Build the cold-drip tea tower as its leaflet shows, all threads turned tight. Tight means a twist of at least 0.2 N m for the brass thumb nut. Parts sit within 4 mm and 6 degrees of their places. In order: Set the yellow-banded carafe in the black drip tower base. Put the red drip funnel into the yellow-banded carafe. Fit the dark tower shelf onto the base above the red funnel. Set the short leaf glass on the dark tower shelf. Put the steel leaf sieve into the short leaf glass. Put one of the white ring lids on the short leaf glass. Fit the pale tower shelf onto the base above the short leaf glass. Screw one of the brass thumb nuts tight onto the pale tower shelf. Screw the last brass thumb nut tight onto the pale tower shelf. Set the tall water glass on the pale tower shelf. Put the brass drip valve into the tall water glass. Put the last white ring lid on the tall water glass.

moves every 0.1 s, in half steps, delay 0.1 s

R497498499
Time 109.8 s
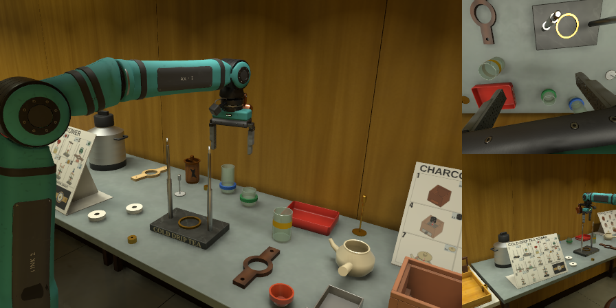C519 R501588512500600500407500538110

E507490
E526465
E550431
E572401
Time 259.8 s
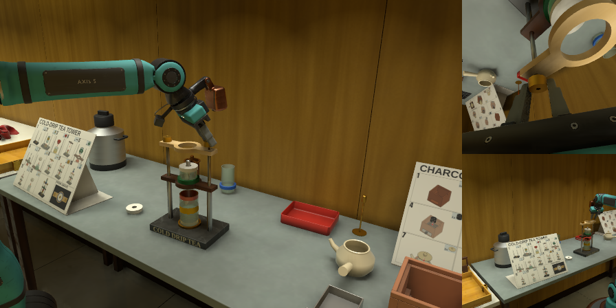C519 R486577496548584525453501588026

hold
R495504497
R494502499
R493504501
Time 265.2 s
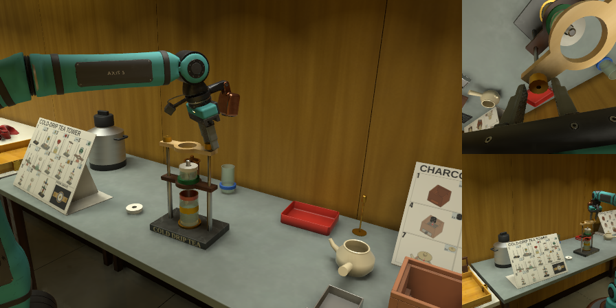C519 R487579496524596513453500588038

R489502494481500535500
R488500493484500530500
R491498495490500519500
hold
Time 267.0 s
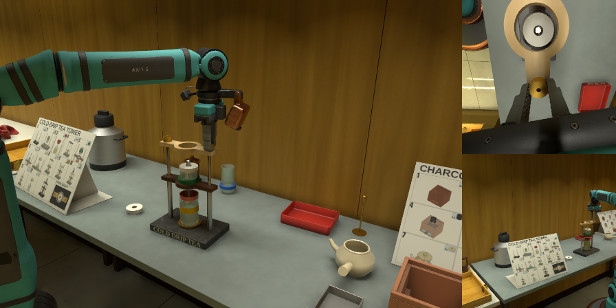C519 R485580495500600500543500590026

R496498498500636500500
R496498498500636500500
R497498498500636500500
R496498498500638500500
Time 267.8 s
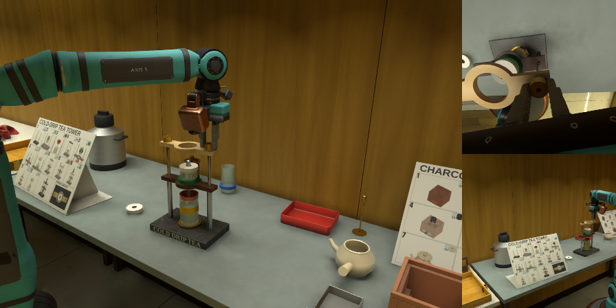C519 R484580495500600500587500450026

hold
hold
hold
hold
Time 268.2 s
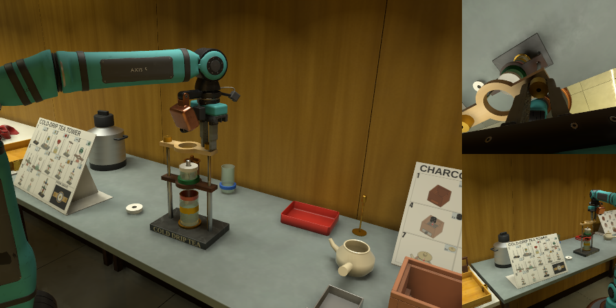C519 R484580495500600500568500427026

R499498499500500500510
hold
hold
hold
R496498499500492500500
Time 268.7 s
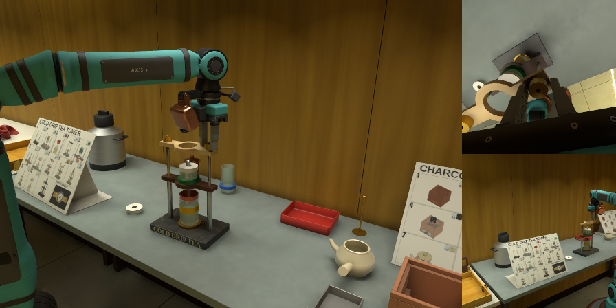C519 R484580495500600500568500427036

R497498500500454500500
R497498500500412500500
R499498499501380499500
R497498499502368499500
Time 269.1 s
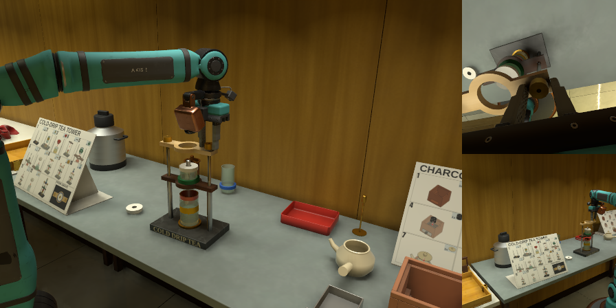C519 R484580495499600500588500452036

R497498499500364500500
R498496498500364498500
R498498500500364498500
R498496500500364498500
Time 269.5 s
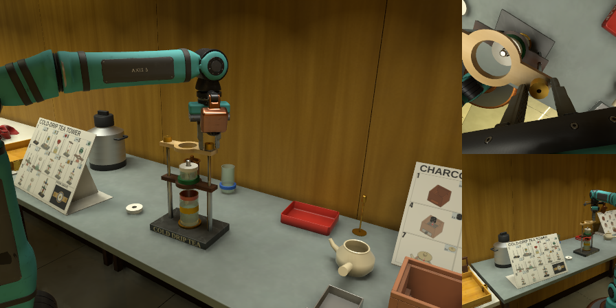C519 R484580495500600500595500530036

R498498499500362500500
R498498499500362500500
R497498500500364500500
R497496499502364499500
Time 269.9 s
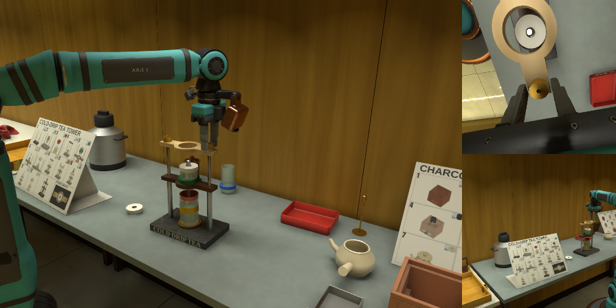C519 R485580495500600500542500591036

R497496499502364499500
R498498498502364500500
R498498498500364500500
R496498499501364498500
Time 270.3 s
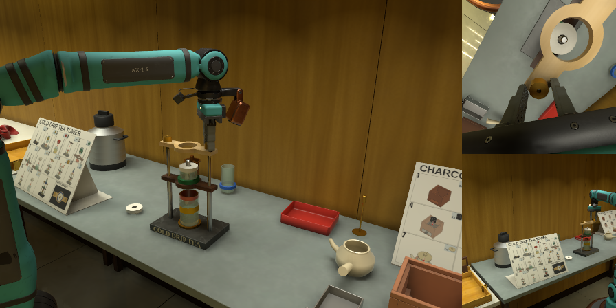C519 R485580496500600500463500593036

R496498498501364498500
R496496499500364500500
R499498498500362500500
R497498499500362500500
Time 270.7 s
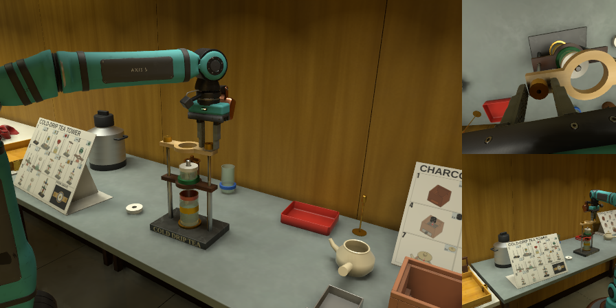C519 R484580495500600500407500536036

R498498499500364500500
R498496498500364500500
R498496500500364500500
R498498499500364500500
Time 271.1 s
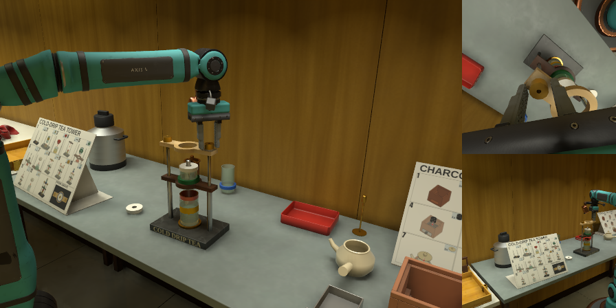C519 R485580495500600500410500456036

R498498499500364500500
R499498499500364500500
R497498499500364500500
R497498499500370500500
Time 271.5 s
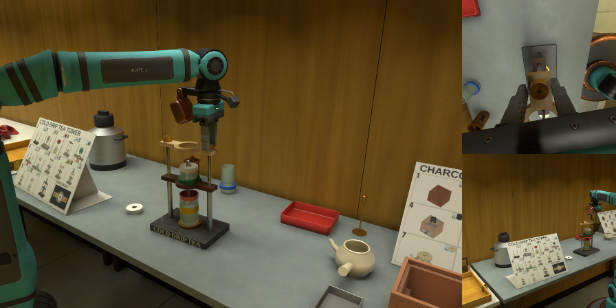C519 R485580496500600500471500404036

R498498498500408500500
hold
hold
R496496499498498500464
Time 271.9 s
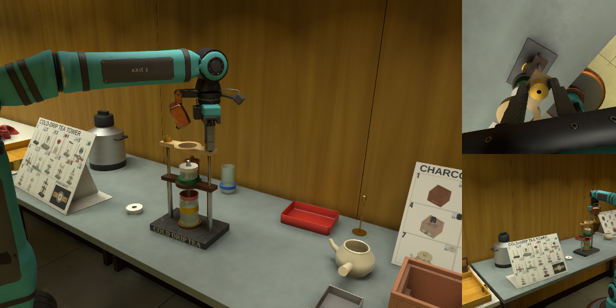C519 R485580496500600501521501402036

hold
hold
R496496499500500500500
R496496499500508500500
R496498499500546500500
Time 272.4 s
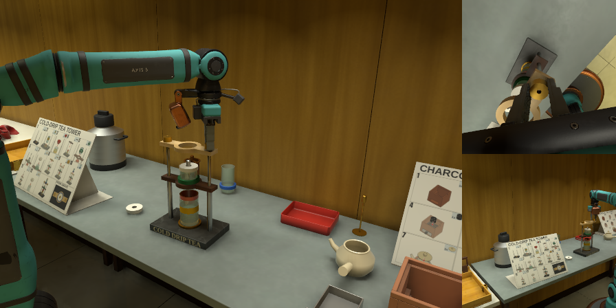C519 R485580496500600500522500402026

R496498499500590500500
R496498499500620500500
R496498498500632500500
R498498498500636500500
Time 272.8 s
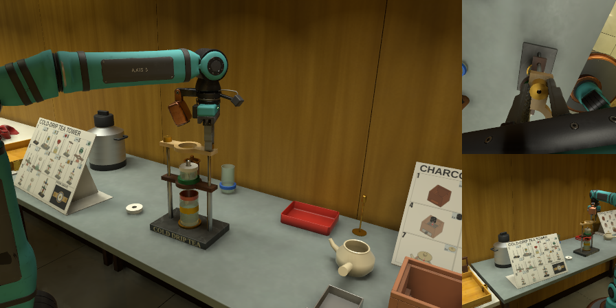C519 R485580495500600500480500402026

R497498499500638500500
R497498499500638500500
R497498500500638500500
R497498501500636500500
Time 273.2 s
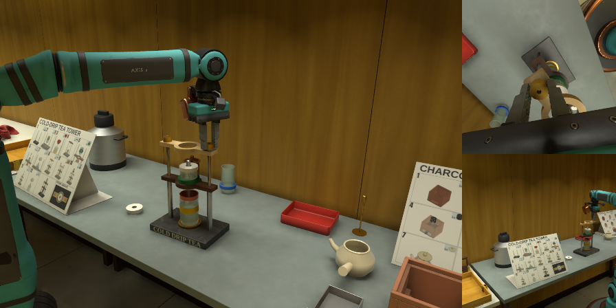C519 R485580495500600500415500448026

R497498501500636500500
R498498500500636500500
R498498500500636500500
R498498501500638500500
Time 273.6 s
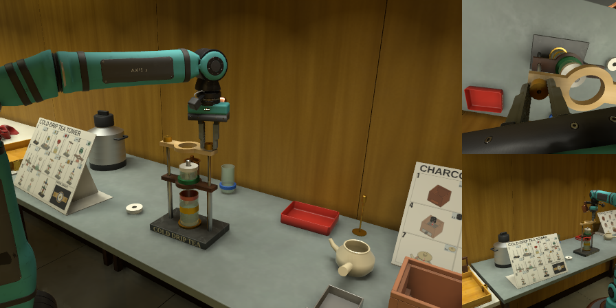C519 R484580495500600500404500527026

R498498501500638500500
R498498501500636500500
R500498500500636500500
R498498499500636500500
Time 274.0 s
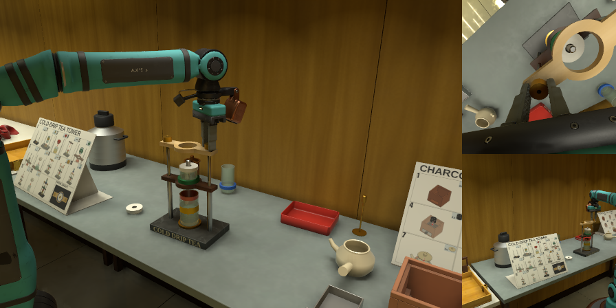C519 R484580495500600500455500589026

R498498499500638500500
R500498500500636500500
R500498498500636500500
R499498498500636500500
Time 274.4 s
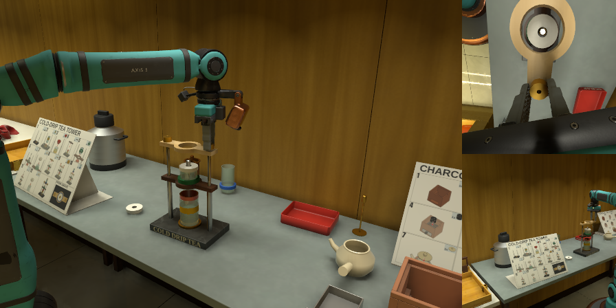C519 R484580496500600500534500594026

R499498498500638500500
R499498499500638500500
R498498499500636500500
R499498497500636500500
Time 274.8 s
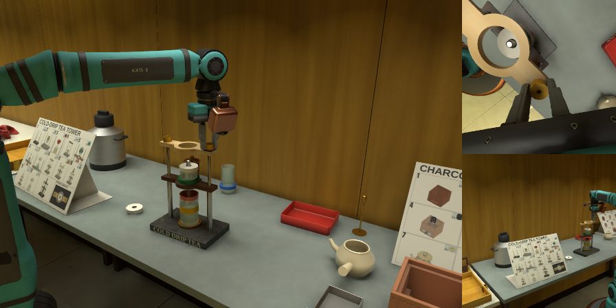C519 R484580496500600500592500538026

R498498498500636500500
R498498498500638500500
R498498498500630500500
R497498499500592500500
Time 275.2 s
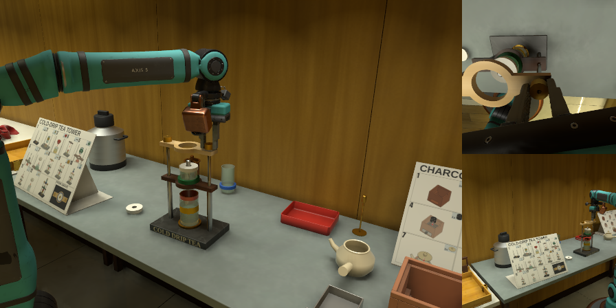C519 R485580496500600500591500459026

hold
hold
hold
R497496497
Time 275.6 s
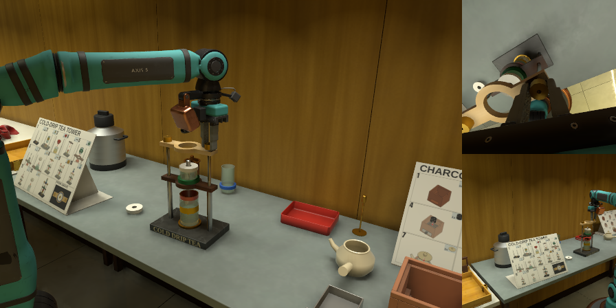C519 R485580496500600500568500426026

hold
hold
R497496497500500500510
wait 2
R497498500
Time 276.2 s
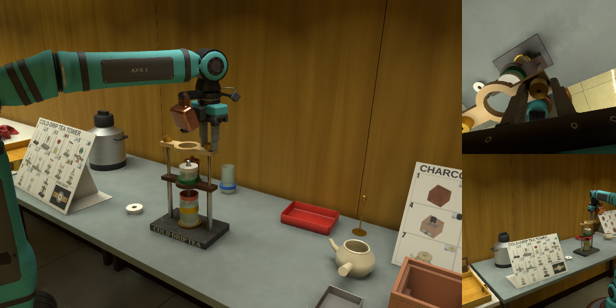C519 R485580495500600500568500426036

R497498500500494500500
R497498500500454500500
R499498499500410500500
R499498499500378500500
R496498498500368500500
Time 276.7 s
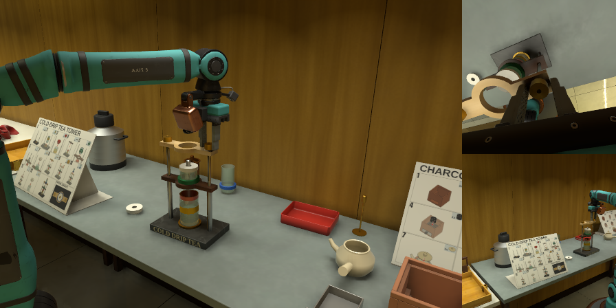C519 R485580496500600500583500444036

R497498499499364498500
R496498499500364498500
R496498498500364498500
R496496499500364500500
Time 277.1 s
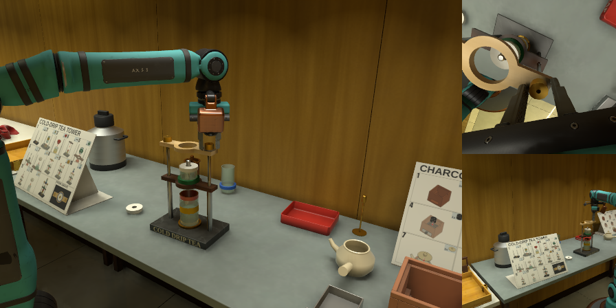C519 R485580496500600500598500521036

R496496498500364500500
R498498499500362500500
R499498499501362499500
R497498499502364499500
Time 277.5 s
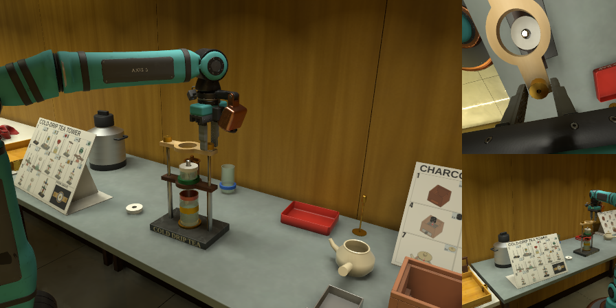C519 R484580496500600499552501586036

R497496499502364499500
R496498499500364500500
R496498498500364500500
R496498499500364500500
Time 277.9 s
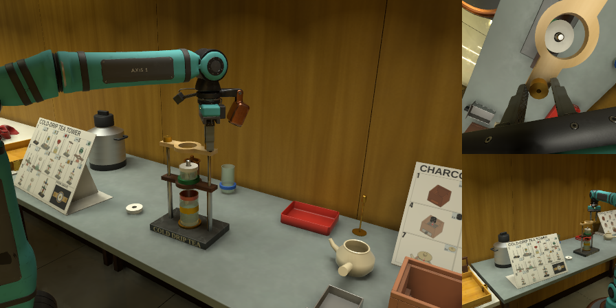C519 R485580496500600500472500596036

R496496498500364500500
R498496499500362500500
R499498498500362500500
R497498499500364500500
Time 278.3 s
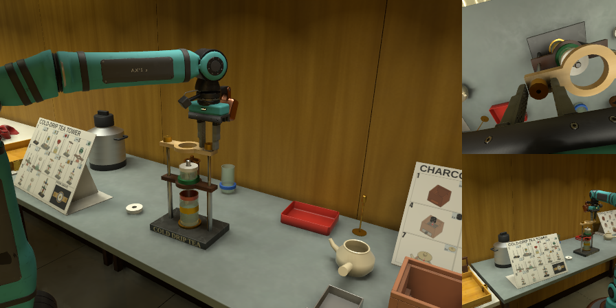C519 R484580495500600500411500545036

R498498499500364500500
R498496498502364500500
R498498500502364500500
R498498499500364500500
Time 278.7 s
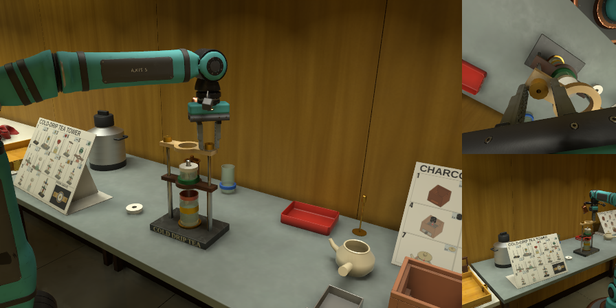C519 R484580495500600500406500465036

R498498499500364500500
R497498497500362500500
R496496498500362500500
R497496499500370500500
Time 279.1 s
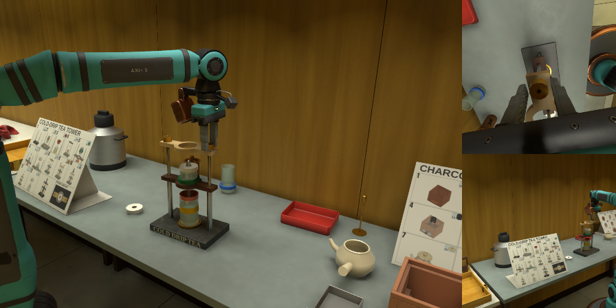C519 R484580496500600501452501412036

R498496500498410500500
R498498500498454500500
hold
R496498497500496500464
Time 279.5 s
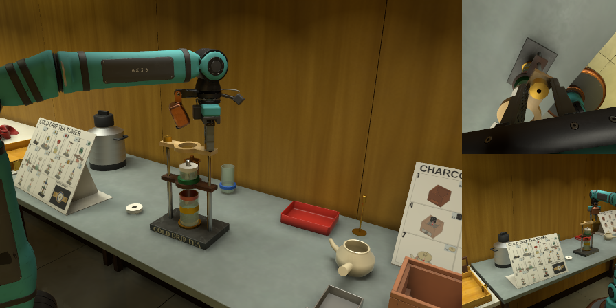C519 R485580496500600500520500402036

hold
hold
hold
R498498500500508500500
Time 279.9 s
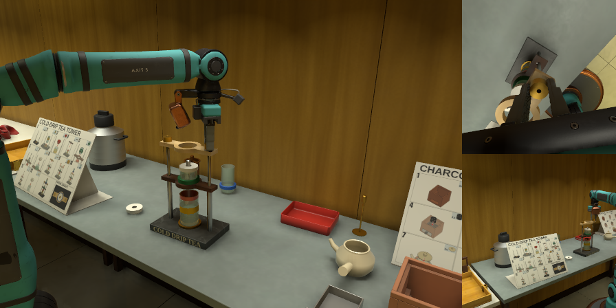C519 R484580495500600500522500403026

R498498500500546500500
R498498500500590500500
R498498500500622500500
R498498498500634500500
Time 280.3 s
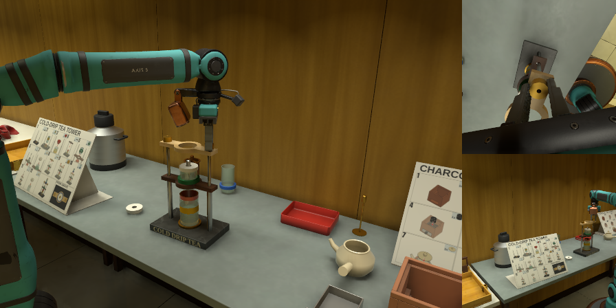C519 R484580495500600500499500400026

R498498498500636500500
R497498499500636500500
R497498500500636500500
R497498497500636500500
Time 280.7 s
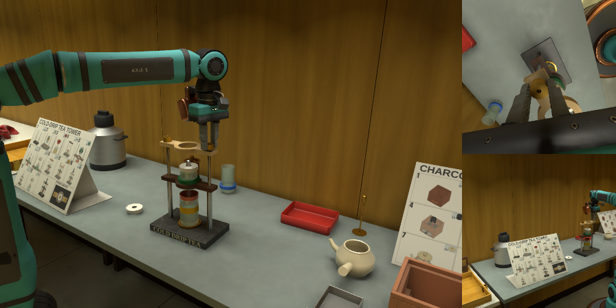C519 R484580496500600500420500439026

R497498498500636500500
R496498499500636500500
R496498497500638500500
R498498498500638500500
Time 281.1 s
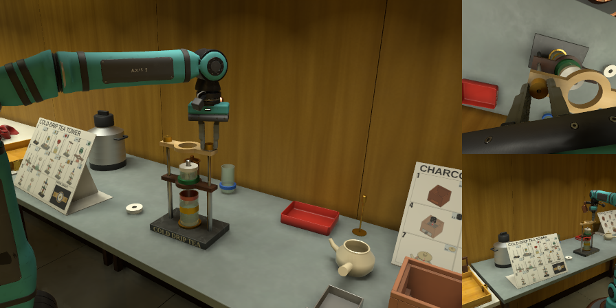C519 R484580496500600500401500517026

R498498499500636500500
R497498499500636500500
R496498498500636500500
R497498497500638500500
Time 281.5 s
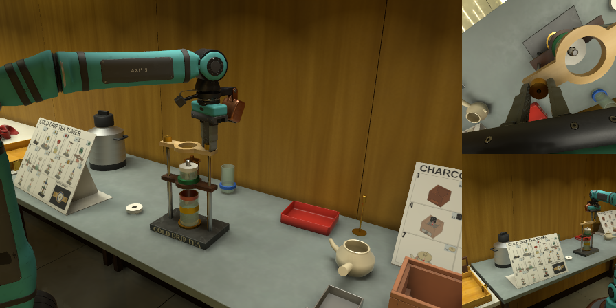C519 R485580496500600500445500584026

R496498498500636500500
R496498499500636500500
R496498498500636502500
R496498499500638502500
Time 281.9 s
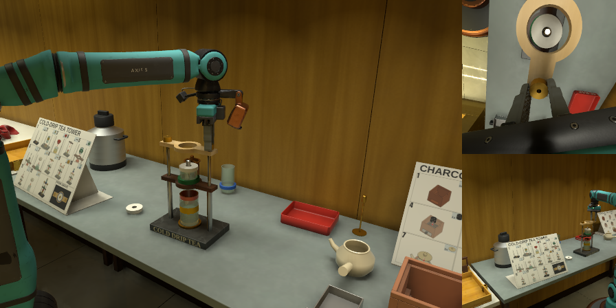C519 R485580495500600500524500597026

R497498499501638502500
R497498499500636500500
R496498498500636500500
R497498498500636500500
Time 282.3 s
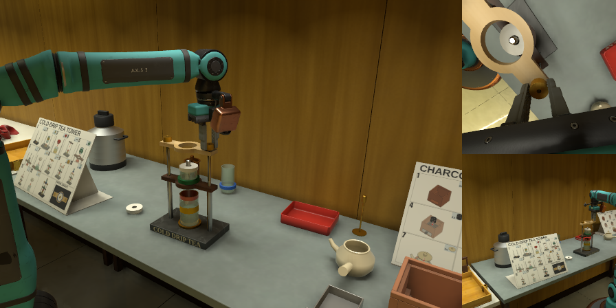C519 R484580495500600500588500548026

R496498498500636500500
R496498499500636500500
R496498498500638500500
R498498498500630500500
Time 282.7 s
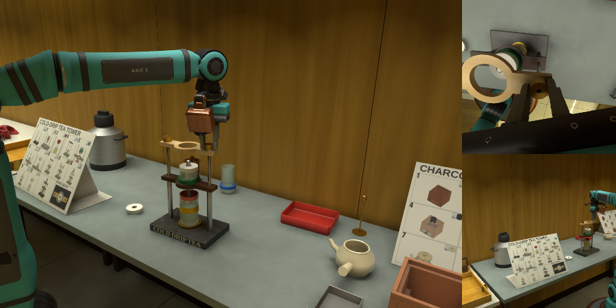C519 R484581495500600500595500469026

R497498499500592500500
hold
hold
hold
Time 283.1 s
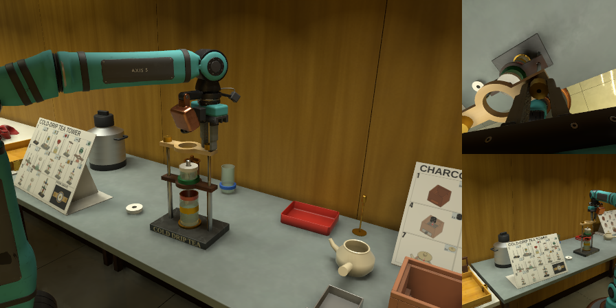C519 R484581495500600500568500427026

hold
R497498500500500500510
hold
hold
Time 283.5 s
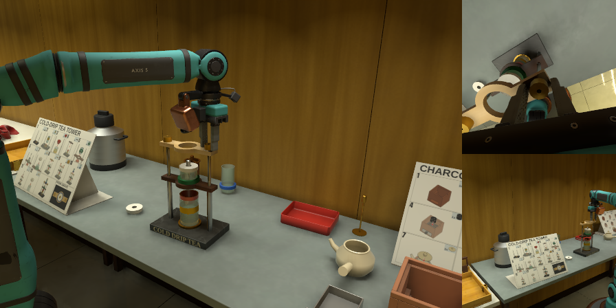C519 R484581496500600500568500427036

hold
R497496497501494499500
R497498497501456499500
R497498497500412500500
R499498499500378500500
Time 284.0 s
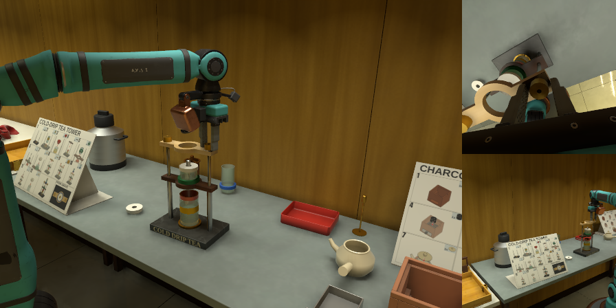C519 R484581495500600500573500432036

R497496499500366500500
R497496499500364500500
R496498499500364500500
R498498498500364498500
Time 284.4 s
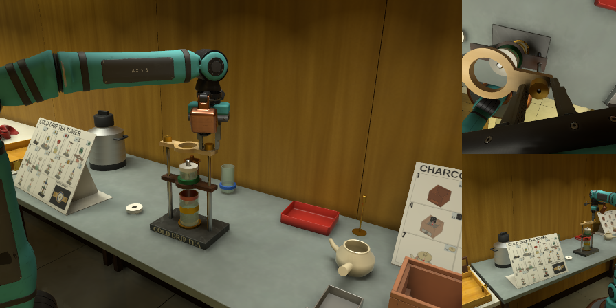C519 R484580495500600500600500500036

R498498500500364498500
R496496498501364498500
R496498499500364500500
R496498498500362500500
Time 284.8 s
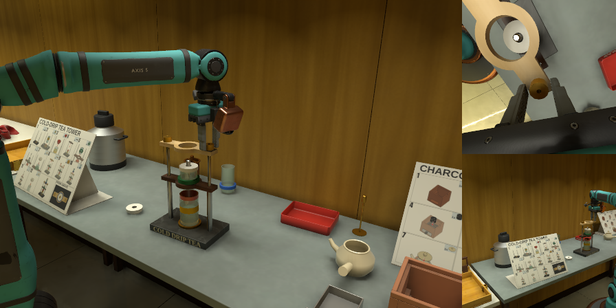C519 R484581496500600500568500573036

R497498499500362500500
R497498499502364499500
R498496498502364500500
R498496498502364500500
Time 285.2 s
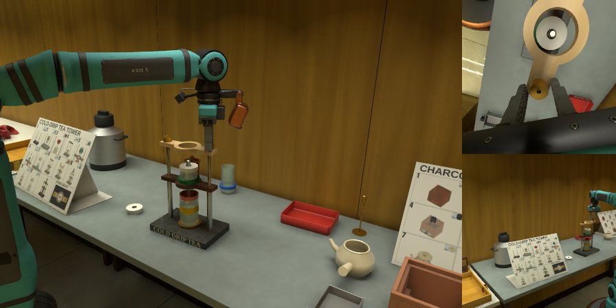C519 R484581496500600500492500600036

R499496498500364500500
R498498499500364500500
R498498499501364498500
R497498500502364499500
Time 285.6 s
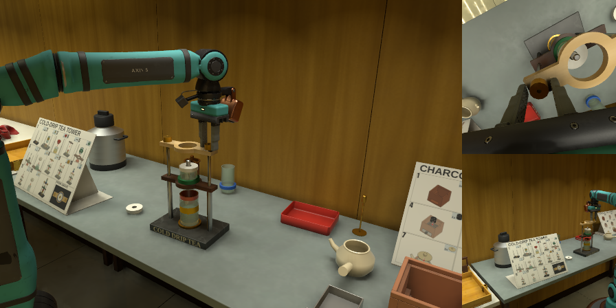C519 R484581495500600500422500562036

R496498497500364500500
R498498499500362500500
R498498498500362500500
R498496500500364500500
